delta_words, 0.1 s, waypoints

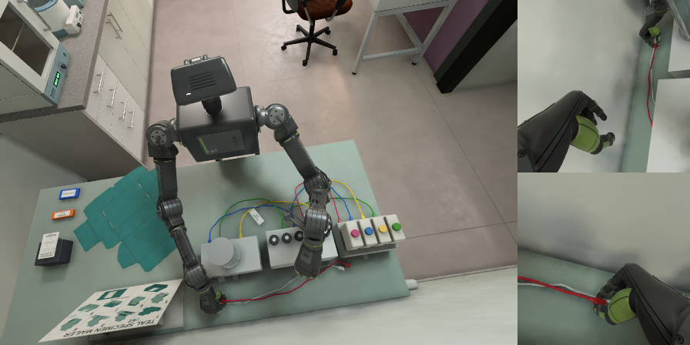R -234 1157 -72, 35 94 -1, -5 0 -100, 3, tips 14 30 125, 18 52 126, 7 43 68, -10 40 60, -21 39 54. L 107 892 52, 31 94 -18, 53 -1 85, 14, tips 15 -26 125, 15 -68 126, 6 -43 74, -10 -40 66, -21 -39 60. Base. Camera 1175, -7 91 42, 100 7 0

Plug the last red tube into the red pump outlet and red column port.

R right 0 close 3t502517495i501484493m500500498r500501498l500501499 L near 1 open 1t500501499i500500500m500500500r500499499l500500500 B501500500
